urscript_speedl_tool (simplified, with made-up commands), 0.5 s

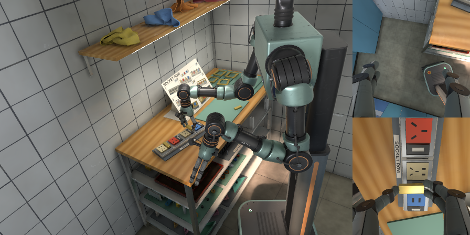R -62 925 1256, 0 100 0, -67 1 74, 49, tips 0 -33 145, 12 33 146, -12 33 146. L -14 795 772, -29 96 3, 45 11 88, 126, tips 0 75 145, 12 -74 147, -12 -74 147. Base. Camera 1011, -9 56 82, 99 15 0

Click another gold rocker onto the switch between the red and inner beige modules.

right: speedl(in_tool([0.140, 0.028, -0.001, -0.01, 0.00, 0.08]), a=5)
right: rq_move(186)
right: set_thumb([0.000, -0.002, 0.000])
right: set_index([0.000, 0.000, 0.000])
right: set_middle([0.000, 0.002, 0.000])
left: speedl(in_tool([0.000, 0.000, 0.000, 0.00, 0.00, 0.00]), a=5)
left: rq_move(0)
left: set_thumb([0.000, 0.000, 0.000])
left: set_index([0.000, 0.000, 0.000])
left: set_middle([0.000, 0.000, 0.000])
set_base([0.000, 0.000, 0.000])
